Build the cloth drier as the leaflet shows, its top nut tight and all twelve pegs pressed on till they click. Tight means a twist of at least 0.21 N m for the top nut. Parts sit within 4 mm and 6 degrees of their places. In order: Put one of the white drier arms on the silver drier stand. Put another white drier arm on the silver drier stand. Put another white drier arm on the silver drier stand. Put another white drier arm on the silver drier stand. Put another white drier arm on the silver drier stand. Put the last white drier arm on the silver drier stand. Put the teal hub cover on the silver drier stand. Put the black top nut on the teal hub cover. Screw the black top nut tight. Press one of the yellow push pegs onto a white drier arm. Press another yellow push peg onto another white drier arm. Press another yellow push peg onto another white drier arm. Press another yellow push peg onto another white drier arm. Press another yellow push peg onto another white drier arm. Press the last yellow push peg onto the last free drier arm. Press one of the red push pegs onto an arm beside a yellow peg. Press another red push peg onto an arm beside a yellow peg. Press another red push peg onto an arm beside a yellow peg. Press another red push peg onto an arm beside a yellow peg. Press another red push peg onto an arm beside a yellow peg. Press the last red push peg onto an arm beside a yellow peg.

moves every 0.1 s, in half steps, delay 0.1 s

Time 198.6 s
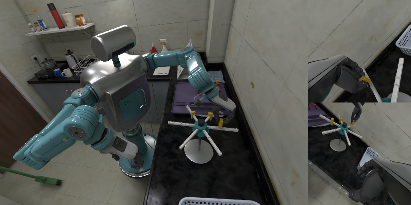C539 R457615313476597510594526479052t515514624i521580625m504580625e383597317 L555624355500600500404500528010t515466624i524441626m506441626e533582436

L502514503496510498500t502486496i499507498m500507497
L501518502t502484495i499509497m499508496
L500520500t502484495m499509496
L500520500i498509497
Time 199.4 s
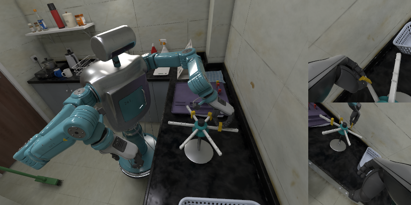C539 R457615313476597510594526479052t515514624i521580625m504580625e383597317 L556631355501600498406501533009t515466624i524442626m506442625e536585438

L500518500
L501518502
L501516502
L500512500
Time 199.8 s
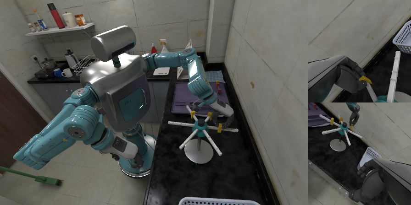C539 R457615313476597510594526479052t515514624i521580625m504580625e383597317 L556633355501600498406501533009t515466624i524442626m506442625e536585438

hold
hold
L500506500t501492498i499504499m500504499
L500500500t500499500i500500501m500500501
L500498500t500501500i500499500m500499500
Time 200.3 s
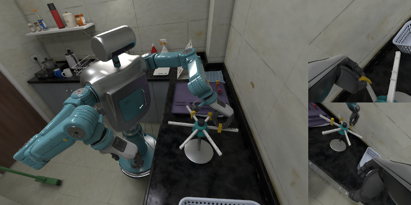C539 R457615313476597510594526479052t515514624i521580625m504580625e383597317 L556633355501600498406501533009t515466624i524442626m506442626e536586438

L500498500t500501500i500498500m500498500
L500494500t500502499i500498499m500498499
L500490500t500502499i500497499m500497499
L500482500t500506500i500494500m500494500
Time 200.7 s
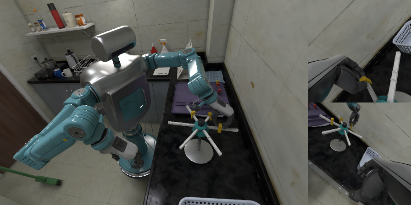C539 R457615313476597510594526479052t515514624i521580625m504580625e383597317 L556632355500600498405501533014t515469624i524440626m506440626e536585438

L500478500t500504501i500495500m500495500
L500474500t500502501
L502470506
L512458529500494500500t500499500
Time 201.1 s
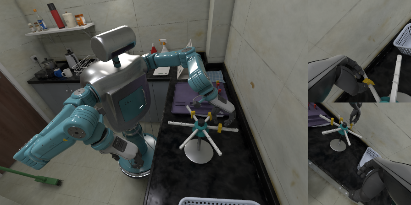C539 R457615312476597510594526479052t515514624i521580625m504580625e383597317 L556626356501600498405501533023t515472625i524434626m506435625e535582439

L523450558500488500500
L534462592500480500500e533472570
L542484616500474500500e540480593
L548496627501470502500
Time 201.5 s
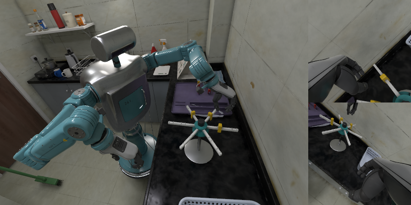C539 R457615312476597510594526479052t515514624i521580625m504580625e383597317 L561618370501600498402502522022t515472624i524434626m506435625e540578448

L549500628501468502500
L549502628501468502500
L549502628503468500500e516504595
Re500494500 L549502628503466500500e510504593
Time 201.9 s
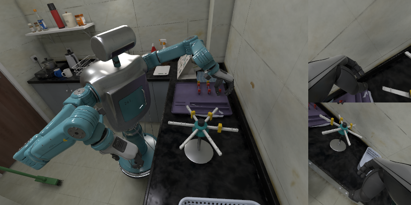C539 R457615312476597510594526479052t515514624i521580625m504580625e383597317 L572618398501600498400501499022t515472624i524434626m506434625e547578469

L549500628501464502500e503506590
L549502628501464502500
L549500628503466500500
L549500628503464500500
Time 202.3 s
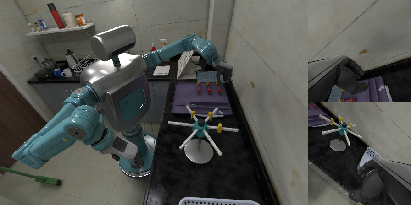C539 R457615312476597510594526479052t515514624i521580625m504580625e383596317 L582618426501600498404501473022t515472624i524434626m506435625e548580490

L548500627501464502500
L548500627501464502500
L548500627503464500500e480516563
L548500627502464499500e479514556
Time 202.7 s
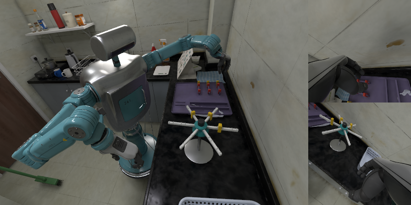C539 R457615313476597510594526479052t515514624i521580625m504580625e383596317 L594618457501600499416500445022t515472624i524434626m506434625e544586510

L548502627500464500500e480518550
L548510627501464502500e481518542
L548522624503466500500e482518536
L546542618502466499500
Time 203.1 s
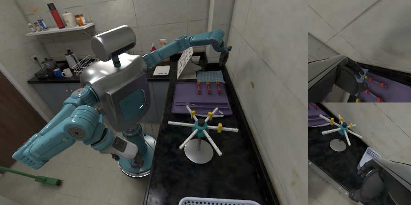C539 R457615313476597510594526479052t515514624i521580625m504580625e383596317 L603620481500600499431499427022t515472624i524434626m506434625e541589517

L543562610502466499500
L537580600502468499500
L534594589502468499500
L528606574502468499500
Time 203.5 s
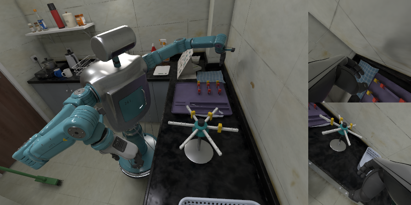C539 R457615313476597510594526479052t515514624i521580625m504580625e383596317 L612637507500600500454500411022t515472624i524434626m506434625e538595523

L523612558502470499500
L518608541499476498500
L513598528499480498500e518518471
L508584517500482497500e517514470
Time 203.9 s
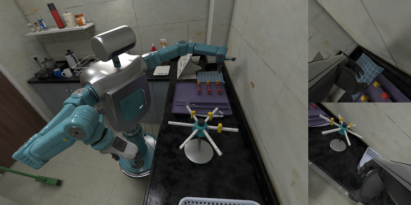C539 R457615313476597510594526479052t515514624i521580625m504580625e383596317 L616657517499600500471499404022t515472624i524434626m506434625e540598520

L503570508502486499500
L502554503500492500500
L501540502
L500520500
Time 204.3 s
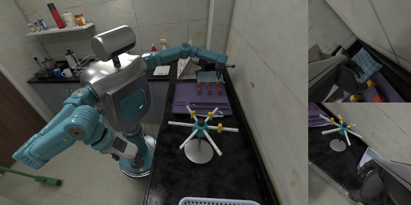C539 R457615312476597510594526479052t515514624i521580625m504580625e383596317 L617671519500600500479500402022t515472624i524434626m506434625e543602513

L499506498
hold
hold
L500514500
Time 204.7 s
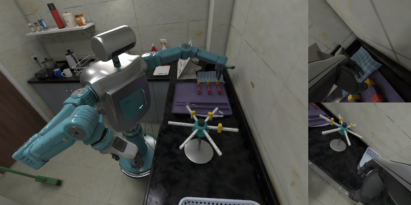C539 R457615313476597510594526479052t515514624i521580625m504580625e383596317 L617673519500600500479500402022t515472624i524434626m506434625e544603513

L500528497497500500500
L500530497
L500526500
L500520500
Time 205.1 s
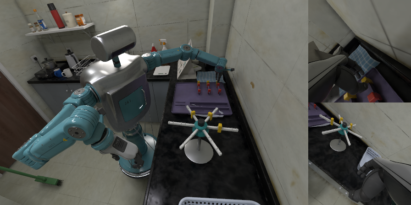C539 R457615313476597510594526479052t515514624i521580625m504580625e383596317 L617678518500600499479499402022t515472624i524434626m506434625e544604512

L499512498
L500506500
hold
hold
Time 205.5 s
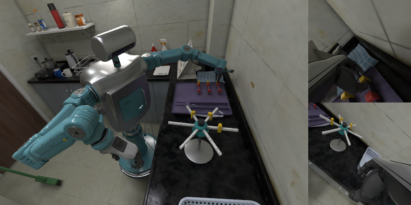C539 R457615313476597510594526479052t515514624i521580625m504580625e383596317 L617681518500600499479499402022t515472624i524434626m506434625e544606511

Lt500497500i500504500m500503500
Lt500495500i500506500m500505500
Lt500495500m500505500
Lt500495500i500506500m500505500
Lt500495500i500506500m500505500
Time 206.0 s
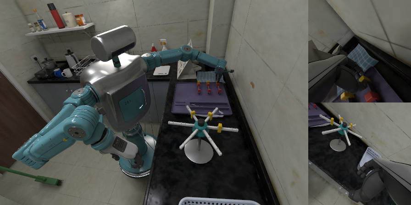C539 R457615313476597510594526479052t515514624i521580625m504580625e383596317 L617681518500600499479499402014t515468624i524439626m506439625e544606511

Lt500500499i500504500m500505500
Lt500496499i499502499m500501499
Lt501492497i499503498m500502498
Li499502498
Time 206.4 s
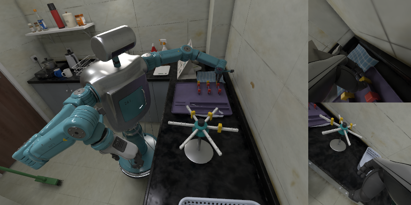C539 R457615313476597510594526479052t515514624i521580625m504580625e383596317 L617681518500600499479499402011t515468625i524442626m507442626e544606511

Lt501491498i499504499m500503499
hold
hold
L500498500m499504498
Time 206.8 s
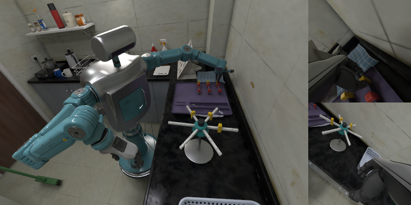C539 R457615313476597510594526479052t515514624i521580625m504580625e383596317 L617681518500600499479499402010t515466624i524441626m507441626e544606511

L500490500
L500480500
L500468500
L500460500
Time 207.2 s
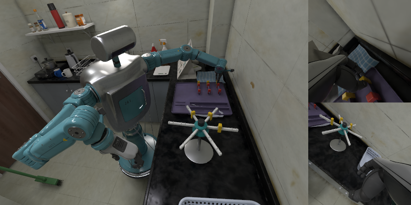C539 R457615313476597510594526479052t515514624i521580625m504580625e383596317 L617678518500600499479499402010t515466625i524442626m506441625e544605512

L500474500
L500492500
hold
hold
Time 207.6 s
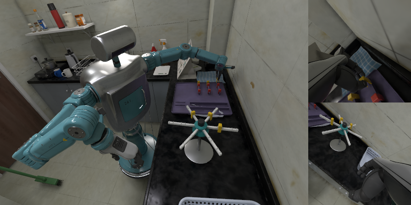C539 R457615313476597510594526479052t515514624i521580625m504580625e383596317 L617673518500600499479499402010t515466625i524442626m506441625e543603513

L499472498500506500500
L499440496500510500500
L496416491500518500500
L492402483500528500500
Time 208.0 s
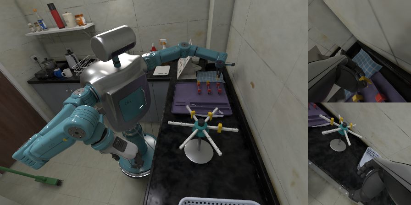C539 R457615313476597510594526479052t515514624i521580625m504580625e383596317 L616665518500600499474499404010t515466625i524442626m506441625e542601516

L488388471500534500500
L483382458500538500500
L480384443501542502500
L478390431501544502500e496480508
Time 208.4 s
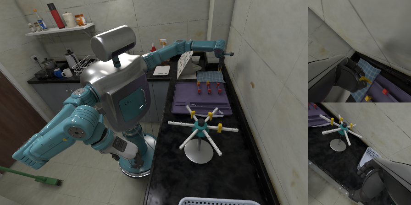C539 R457615313476597510594526479052t515514624i521580625m504580625e383596317 L613637509500600499446499416010t515466625i524442626m506441625e536596526

L478402417498544501500e502476493
Re502504499 L476416405498544501500e508472484
L474432392501546502500
L477448382501546502500
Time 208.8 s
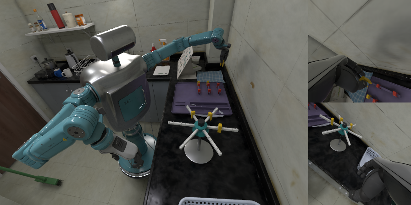C539 R457615313476597510594526479052t515514624i521580625m504580625e383596317 L608620492500600499424499435010t515466625i524442626m506441625e537592524

L478468377500546500500
L477486372498546501500
L477496370498548501500
L476500371500548500500t500493498m500503499e518478451
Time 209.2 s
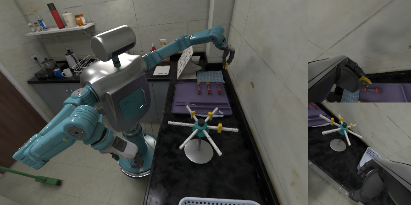C539 R457615313476597509594526479052t515514624i521580625m504580625e383596317 L603614465499600500406499465010t515466625i524442626m506441625e541587516

L471500372500548500500
L467498372497548500500
L464500375497548500500
L458500377498548501500
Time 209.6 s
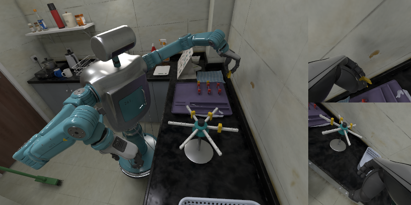C539 R457615313476597509594526479052t515514624i521580625m504580625e383596317 L597614437499600500400499501010t515466625i524442626m506441625e545583505

L450500380500548500500e508482444
L443500380499548498500
L436500385497548500500
L433502388498548501500
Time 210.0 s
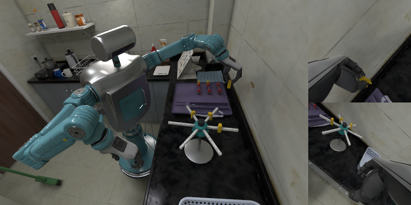C539 R457615313476597509594526479052t515514624i521580625m504580625e383596317 L585614410500600501407500537010t515466625i524442626m506441625e547580492

L428500391498548501500e501494434
L424500392498546501500e498492434
L424498395499544498500e493492428
L421500394499544498500e490498423
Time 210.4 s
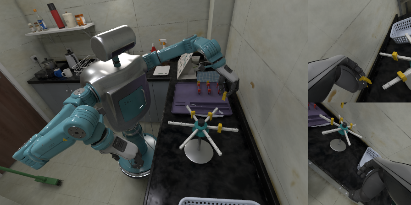C539 R457615313476597509594526479052t515514624i521580625m504580625e383596317 L569614387499600501425499567010t515466625i524442626m506441625e548579477

L421500394498544501500e484498419
L424500395498542501500
L429500396499540498500
L437502400499538498500
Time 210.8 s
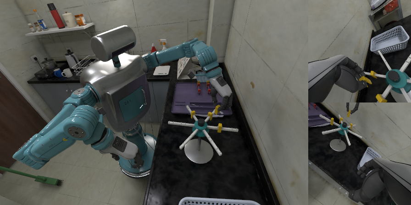C539 R457615313476597509594526479052t515514624i521580625m504580625e383596317 L553614364500600501450499587010t515466625i524442626m506441625e544579459

L449510408498532501500
L458520424498526501500
L471530444497520500500
L482538463499516498500e484520469
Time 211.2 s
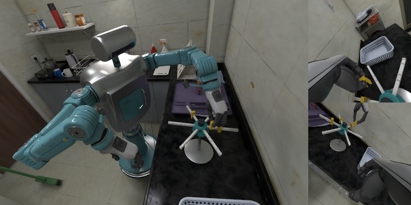C539 R457615312476597509594526479052t515514624i521580625m504580625e383596317 L542617345500600501472499596010t515466625i524442626m506441625e537582441

L492536479e492516486
L497528490e498510494
L499514498498500501500
L500506500
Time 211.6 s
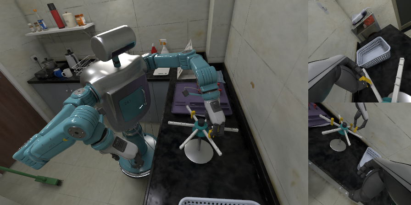C539 R457615313476597509594526479052t515514624i521580625m504580625e383596317 L540624341500600500477500597010t515466625i524442626m506441625e534585436

hold
hold
L500506500497498502500t501491497i499505498
L502512499496496505500t501486495i499508497m500506498
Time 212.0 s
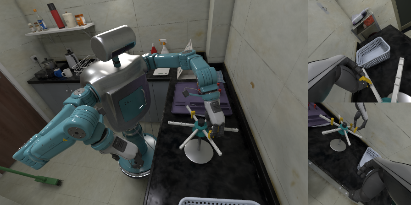C539 R457615312476597510594526479052t515514624i521580625m504580625e383596317 L540625341499600499476501597010t515466624i524442626m506441625e535586437

L502516499t502483494i499509496m500507497
L500518500498500501500i499509497
L500522500t502484495
L500522500
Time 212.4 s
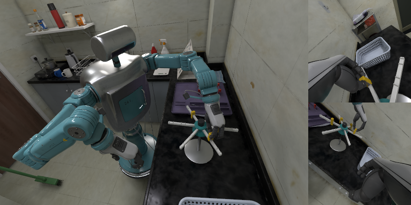C539 R457615312476597510594526479052t515514624i521580625m504580625e383596317 L540628341497600498475502597009t515466624i524442625m507441625e536588437

L500520500
L500520500
L500516500
L501518502
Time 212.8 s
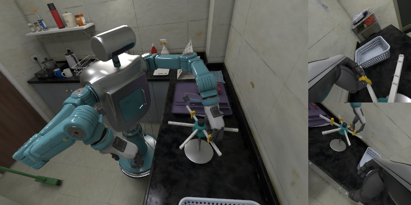C539 R457615313476597509594526479052t515514624i521580625m504580625e383596317 L540631341497600497475502597009t515466624i524443626m507441625e536590438

L501520502
L500518500
hold
hold
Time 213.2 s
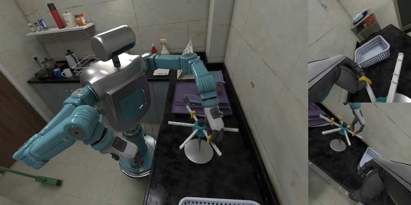C539 R457615313476597509594526479052t515514624i521580625m504580625e383596317 L540633341497600497475502597009t515466624i524443626m507441625e537591438

hold
L500504500t501492498i499504499m499504499
L500500500t500499500i500500501m500501500
L500498500t500501500i500499500m500499500
L500496500t500501500i500498500m500498500
L500494500t500502499i500498499m500498499
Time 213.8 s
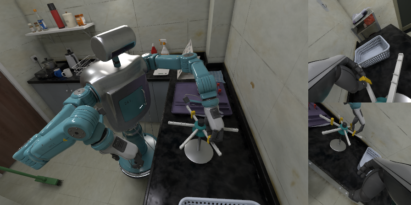C539 R457615313476597510594526479052t515514624i521580625m504580625e383596317 L540632341497600498475502597012t514468625i525441626m507440626e536591438

L500490500t500502500i500497500m500497500
L500482500t500506500i500493500m500495500
L500478500t501504500
L500474500
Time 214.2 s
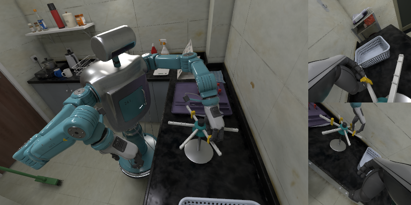C539 R457615313476597510594526479052t515514624i521580625m504580625e383596317 L540630341497600498475501597017t514470624i525438626m507437625e536590438

L502470506t501500500i499499500
L507458530t500499500e513472528
L513450560500502500500
L520464593500506500500
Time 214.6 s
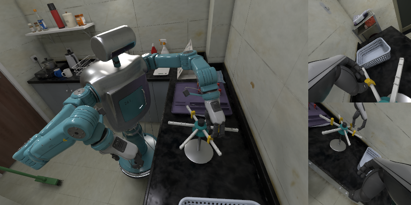C539 R457615312476597510594526479052t515514624i521580625m504580625e383596317 L541623343497600498475502597023t515472624i524434626m507434625e537586440

L523484618500508500500
L527496630501508502500
L528500634503506500500e533508630
L525502634503508500500e520508630
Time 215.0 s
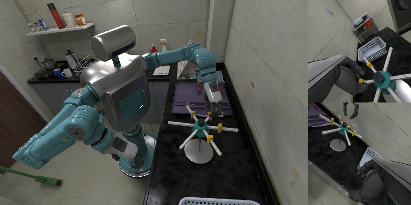C539 R457615313476597510594526479052t515514624i521580625m504580625e383596317 L546618367498600497480502598022t515472624i524434626m507434625e547585463

L525502634503508500500e509516626
L527502632501508502500e498520624
L527502632501508502500e486516621
L527500632503510500500e476520615
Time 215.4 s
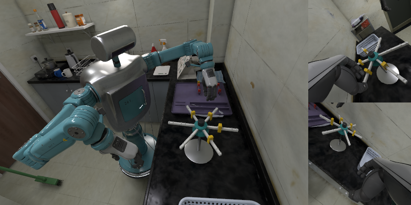C539 R457615313476597510594526479052t515514624i521580625m504580625e383596317 L552618399498600497486502599022t515472624i524434626m507434625e548589497

L525500634503510500500e467518610
L527504632503508500500
L528500631503508500500
L528500634503510500500
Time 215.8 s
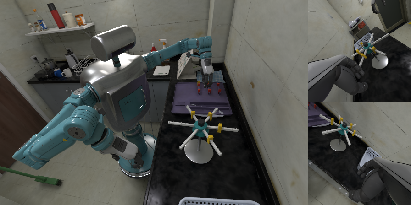C539 R457615312476597510594526479052t515514624i521580625m504580625e383596317 L557618424499600498491502600022t515472624i524434626m507434625e542593515

L528500634501510502500
L528502634503508500500
L527502632503508500500
L527500632503510500500
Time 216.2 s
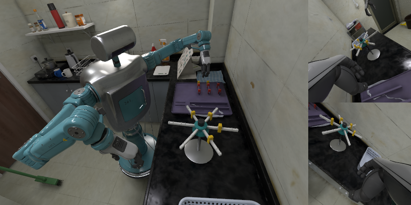C539 R457615313476597510594526479052t515514624i521580625m504580625e383596317 L563618452499600499498501600022t515472624i524434626m507434625e530597533

L528500634502510499500
L528500634502508499500e466516531
L528500634503508500500
L528502634503508500500
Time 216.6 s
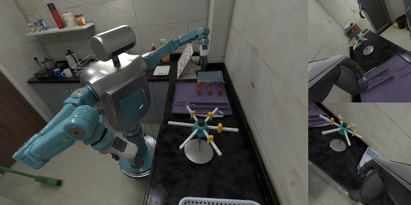C539 R457615313476597510594526479052t515514624i521580625m504580625e383596317 L568618481499600499504501600022t515472624i524434626m507434625e520599542

L527506632503508500500
L525528624503508500500
L523556610502508499500
L519588588502508499500
